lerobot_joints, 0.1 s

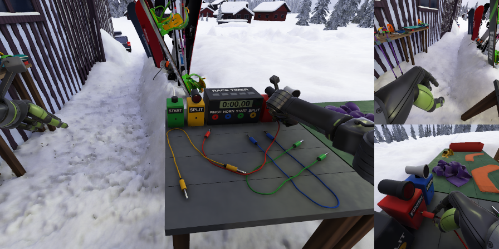R joints 93 38 -101 49 -131 65 -51, 724 -471 829, 62 0 -78, -3 -100 -2, 0, tips 9 37 124, 18 57 126, 7 45 62, -10 42 56, -22 42 51. L joints 66 56 -36 105 49 -83 90, 588 308 949, 46 -46 -76, -71 -71 0, 17, tips 15 -24 124, 15 -69 126, 6 -43 75, -10 -40 66, -22 -39 60. Torso joints 229. Base. Camera 112 -10 1220, 84 -10 -54, -11 -99 0
{"right_j1.pos": 93.5, "right_j2.pos": 38.2, "right_j3.pos": -101.2, "right_j4.pos": 49.5, "right_j5.pos": -130.6, "right_j6.pos": 65.4, "right_j7.pos": -50.8, "right_grip.pos": 0, "right_thumb_x.pos": 9.3, "right_thumb_y.pos": 36.6, "right_thumb_z.pos": 123.6, "right_index_x.pos": 17.5, "right_index_y.pos": 56.7, "right_index_z.pos": 126.3, "right_middle_x.pos": 6.7, "right_middle_y.pos": 45.4, "right_middle_z.pos": 62.3, "right_ring_x.pos": -9.8, "right_ring_y.pos": 42.2, "right_ring_z.pos": 55.9, "right_little_x.pos": -21.8, "right_little_y.pos": 41.6, "right_little_z.pos": 51.1, "left_j1.pos": 65.5, "left_j2.pos": 55.6, "left_j3.pos": -36.4, "left_j4.pos": 104.8, "left_j5.pos": 49.2, "left_j6.pos": -83.5, "left_j7.pos": 90.4, "left_grip.pos": 18, "left_thumb_x.pos": 14.9, "left_thumb_y.pos": -24.0, "left_thumb_z.pos": 124.4, "left_index_x.pos": 15.2, "left_index_y.pos": -69.5, "left_index_z.pos": 125.6, "left_middle_x.pos": 6.2, "left_middle_y.pos": -43.4, "left_middle_z.pos": 74.6, "left_ring_x.pos": -9.8, "left_ring_y.pos": -40.0, "left_ring_z.pos": 66.4, "left_little_x.pos": -21.6, "left_little_y.pos": -39.2, "left_little_z.pos": 59.9, "t1.pos": 229.4, "forward.pos": 0.0, "left.pos": 0.0, "turn_left.pos": 0.0}

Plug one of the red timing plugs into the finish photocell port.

{"right_j1.pos": 93.5, "right_j2.pos": 38.5, "right_j3.pos": -101.2, "right_j4.pos": 50.1, "right_j5.pos": -130.6, "right_j6.pos": 65.6, "right_j7.pos": -50.7, "right_grip.pos": 0, "right_thumb_x.pos": 16.3, "right_thumb_y.pos": 49.7, "right_thumb_z.pos": 119.7, "right_index_x.pos": 18.4, "right_index_y.pos": 41.7, "right_index_z.pos": 120.2, "right_middle_x.pos": 6.7, "right_middle_y.pos": 44.9, "right_middle_z.pos": 63.7, "right_ring_x.pos": -9.8, "right_ring_y.pos": 42.8, "right_ring_z.pos": 56.9, "right_little_x.pos": -21.4, "right_little_y.pos": 41.6, "right_little_z.pos": 51.0, "left_j1.pos": 65.5, "left_j2.pos": 55.7, "left_j3.pos": -36.4, "left_j4.pos": 104.9, "left_j5.pos": 49.2, "left_j6.pos": -83.5, "left_j7.pos": 90.4, "left_grip.pos": 18, "left_thumb_x.pos": 14.7, "left_thumb_y.pos": -23.9, "left_thumb_z.pos": 124.5, "left_index_x.pos": 15.0, "left_index_y.pos": -70.0, "left_index_z.pos": 125.5, "left_middle_x.pos": 6.1, "left_middle_y.pos": -43.7, "left_middle_z.pos": 73.8, "left_ring_x.pos": -10.0, "left_ring_y.pos": -40.0, "left_ring_z.pos": 65.8, "left_little_x.pos": -21.0, "left_little_y.pos": -39.2, "left_little_z.pos": 59.3, "t1.pos": 229.4, "forward.pos": 0.0, "left.pos": 0.0, "turn_left.pos": 0.0}
